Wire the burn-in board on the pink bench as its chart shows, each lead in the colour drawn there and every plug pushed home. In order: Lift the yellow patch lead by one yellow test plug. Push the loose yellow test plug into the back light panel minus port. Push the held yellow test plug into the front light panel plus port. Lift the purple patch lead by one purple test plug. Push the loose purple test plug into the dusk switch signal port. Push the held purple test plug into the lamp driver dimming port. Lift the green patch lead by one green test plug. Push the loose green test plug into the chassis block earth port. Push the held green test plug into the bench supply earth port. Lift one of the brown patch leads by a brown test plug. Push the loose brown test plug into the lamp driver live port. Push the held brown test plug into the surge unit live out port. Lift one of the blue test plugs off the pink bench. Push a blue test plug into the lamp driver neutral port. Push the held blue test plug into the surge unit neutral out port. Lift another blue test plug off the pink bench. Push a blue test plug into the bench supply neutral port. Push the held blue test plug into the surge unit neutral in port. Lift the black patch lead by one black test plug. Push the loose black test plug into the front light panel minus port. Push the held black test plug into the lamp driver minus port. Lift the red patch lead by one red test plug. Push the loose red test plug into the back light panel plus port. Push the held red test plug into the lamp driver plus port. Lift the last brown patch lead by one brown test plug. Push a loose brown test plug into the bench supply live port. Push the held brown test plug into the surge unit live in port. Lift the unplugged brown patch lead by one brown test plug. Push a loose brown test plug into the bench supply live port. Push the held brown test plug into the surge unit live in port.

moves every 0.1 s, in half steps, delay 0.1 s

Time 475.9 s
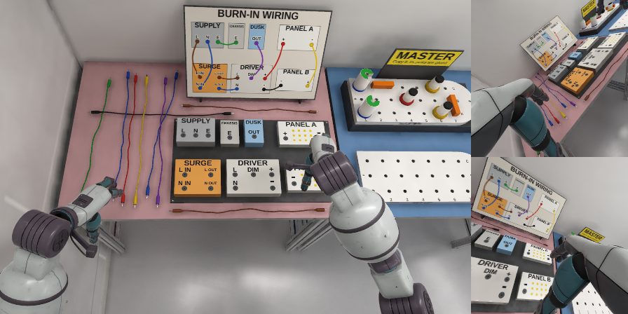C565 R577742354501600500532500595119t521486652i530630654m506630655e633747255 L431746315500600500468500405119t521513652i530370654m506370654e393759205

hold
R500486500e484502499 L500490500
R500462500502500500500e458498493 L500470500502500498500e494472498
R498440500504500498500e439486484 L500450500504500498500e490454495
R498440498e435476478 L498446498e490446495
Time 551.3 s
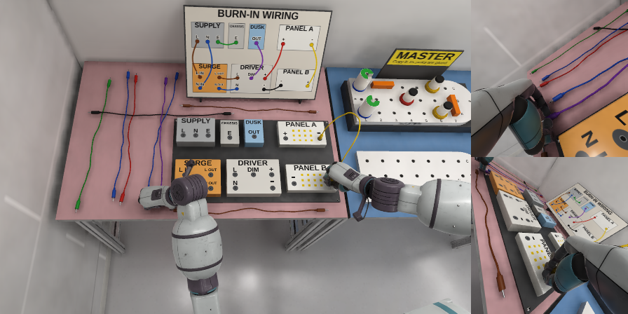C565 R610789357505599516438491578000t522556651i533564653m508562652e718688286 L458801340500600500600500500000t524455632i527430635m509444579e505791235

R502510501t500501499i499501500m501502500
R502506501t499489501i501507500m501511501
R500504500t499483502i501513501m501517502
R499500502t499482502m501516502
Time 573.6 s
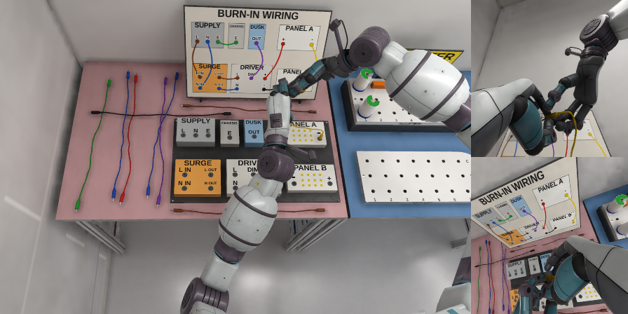C565 R564722406426555462524575562029t521533653i533582654m509583654e680679329 L558723407528540587533581452000t525456632i527430635m509444578e500779260

Ri500496500
Rt500504500i500495500m500496500
Rt500503500i500495500m500496500
Rt500503500i500495500m500496500
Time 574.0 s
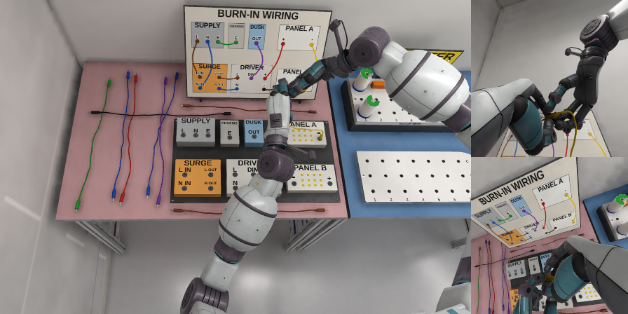C565 R564722406426555462524575562019t522538653i533577655m509578654e680679329 L558723407528540587533581452000t525456632i527430635m509444578e500779260

Rt500503500i500495500m500496500
Rt500503500i500495500m500496500
Rt499503500i500495500m500495500
Rt499503500i500494500m500495500
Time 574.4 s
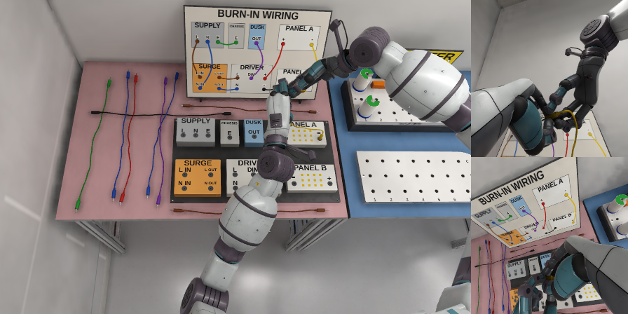C565 R564722406426555462524575562011t522541653i534571655m509574655e680679329 L558723407528540587533581452000t525456632i527430634m509444578e500779260

Rt500504500i500494499m500494499
Rt500499500i500493499m500493499
Ri499492499m500493499
Ri499492499m499492499
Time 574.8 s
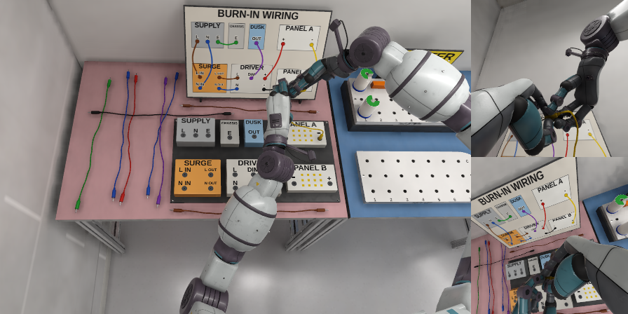C565 R564722406426555462524575562008t521541654i535568656m510571656e680679329 L558723407528540587533581452000t525456632i527430634m509444578e499779260

Rm499492499
Rm499491498
Rt500505499i498494498m500495497
Rt501509498i498493498m499494496
